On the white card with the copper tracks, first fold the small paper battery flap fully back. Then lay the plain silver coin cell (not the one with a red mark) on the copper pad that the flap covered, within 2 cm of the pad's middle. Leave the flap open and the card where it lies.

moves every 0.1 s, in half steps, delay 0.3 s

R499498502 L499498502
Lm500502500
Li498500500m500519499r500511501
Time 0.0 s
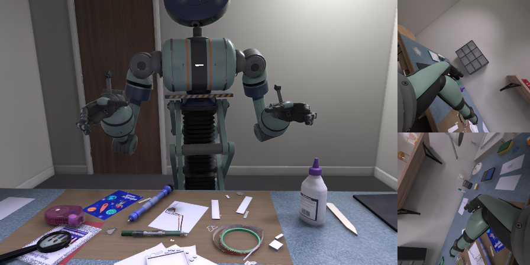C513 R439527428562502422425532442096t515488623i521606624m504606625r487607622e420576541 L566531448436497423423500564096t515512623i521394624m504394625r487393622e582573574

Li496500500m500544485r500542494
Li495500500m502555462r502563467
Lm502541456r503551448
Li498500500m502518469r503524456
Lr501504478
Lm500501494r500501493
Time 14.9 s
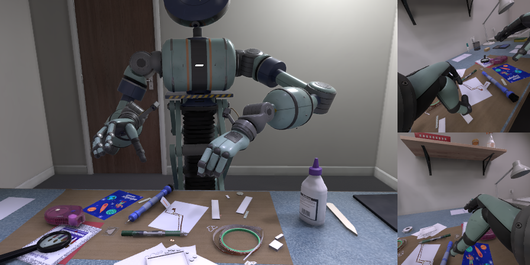C513 R453549412533564431443455431096t515488623i521606624m504606625r487607622e409569522 L504565408459591498549524584019t516477606i517430607m506456573r490460566e601523481

R426474536 L544522532498522470500t501488496i502513495m500500497r500500497
R426478536e438456538 L544530532498522470500t500499500i500499500m500500501r499500500
R437482531 L541534529498518474500i499495502m500500501r500500501
R449486527 L538536526499514478500m500500502
R464492519 L526530522498510487500
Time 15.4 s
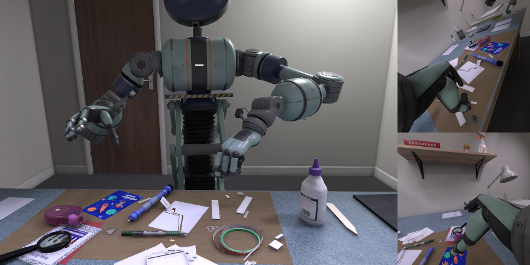C513 R434541422533564431443455431096t515488623i521606624m504606625r487607622e391559534 L518571417486599501570510571006t517469604i518440605m506457572r490460565e608515483

R479494512 L516520514499506491500
R489496507 L508510507
L502504505
hold
hold
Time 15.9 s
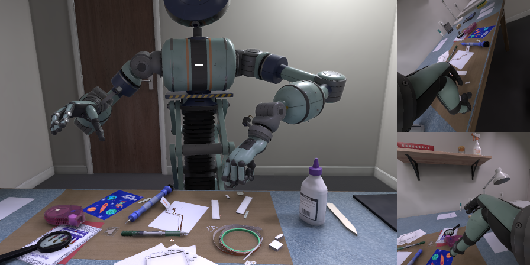C513 R423538426533564431443455431096t515488623i521606624m504606625r487607622e381551544 L526578421500600500578500563014t517473606i517432608m506457574r490460566e611514485

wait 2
L499496502
R497500503
hold
R499500504
hold
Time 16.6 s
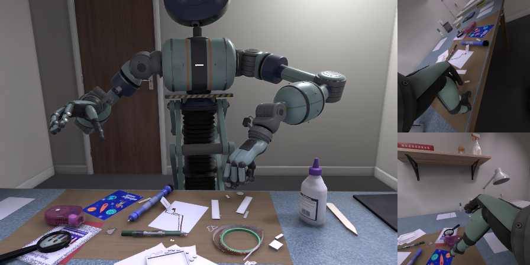C513 R423538427533564431443455431096t515488623i521606624m504606625r487607622e381551544 L526579421500600500578500563014t517473606i517432608m506457574r490460566e611515485

hold
hold
hold
hold
hold
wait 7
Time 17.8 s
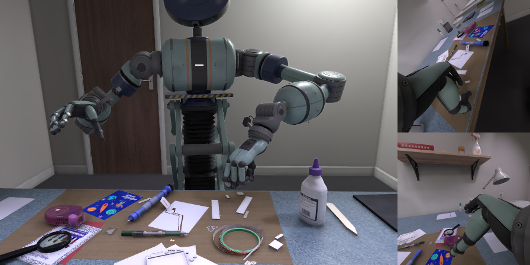C513 R423539427533564431443455431096t515488623i521606624m504606625r487607622e381551544 L526578421500600500578500563014t517473606i517432608m506457574r490460566e611515485

hold
hold
hold
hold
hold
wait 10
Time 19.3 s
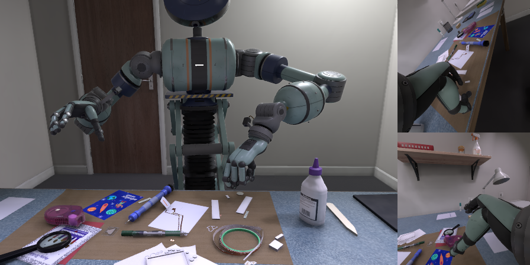C513 R423539427533564431443455431096t515488623i521606624m504606625r487607622e381551544 L526578421500600500578500563014t517473606i517432608m506457574r490460566e611515485

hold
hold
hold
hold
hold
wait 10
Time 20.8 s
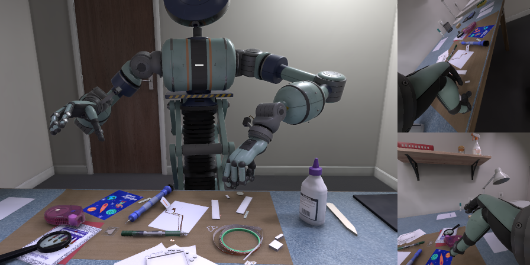C513 R423539427533564431443455431096t515488623i521606624m504606625r487607622e381551544 L526578421500600500578500563014t517473606i517432608m506457574r490460566e611515485

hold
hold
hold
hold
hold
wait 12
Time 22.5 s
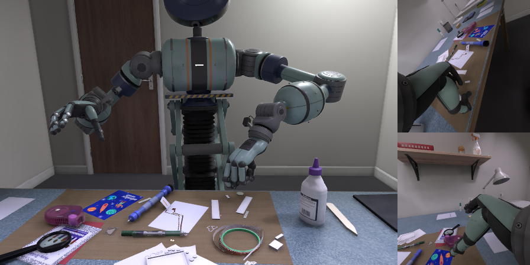C513 R423539427533564431443455431096t515488623i521606624m504606625r487607622e381551544 L526578421500600500578500563014t517473606i517432608m506457574r490460566e611515485

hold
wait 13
L501506503
L501516503
L501522504
L501520504
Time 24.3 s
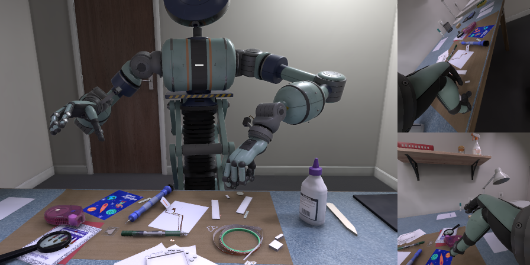C513 R423539427533564431443455431096t515488623i521606624m504606625r487607622e381551544 L526578421500600500578500563014t517473606i517432608m506457574r490460566e611515485

L501518504e486508491
L501514504t500499500i500502500
L499510502t501495500i501505500
L499508502
L501506504t500496500i500505500
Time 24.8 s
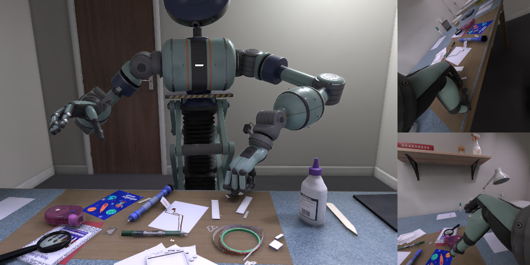C513 R423539427533564431443455431096t515488623i521606624m504606625r487607622e381551544 L527584421500600500578500563014t517473606i517432608m506457574r490460566e611517485

Li500504500
Li500504501
Lt500498501i500504501
Lt500501500i500501500
Lt500498499i500502499m500500498r500500497
Lm500500497
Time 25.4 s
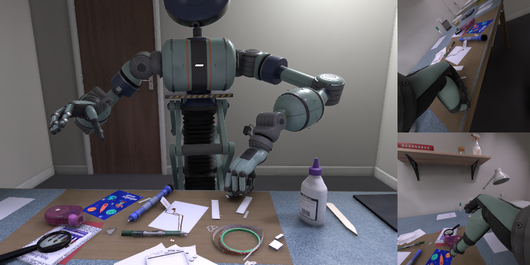C513 R423539427533564431443455431096t515488623i521606624m504606625r487607622e381551544 L527585421500600499578501563006t517469606i518439607m506457574r490460566e611517485

Lt501496499i501504499m500500497r500500497
Lm500500497r500500497
Lm500500497r500500497
Lt500497499m500500497r500500497
hold
Lm500500497r500499497
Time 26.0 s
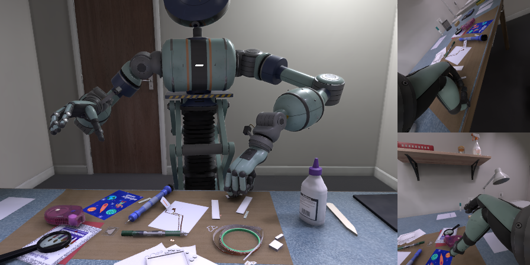C513 R423539427533564431443455431096t515488623i521606624m504606625r487607622e381551544 L527585421500600499578501563005t518468606i518439607m506457570r490460562e611517485

hold
L501502504
L501498504m500499498r499499499
L497492503
L489484501502498501500
L477476494500496500500
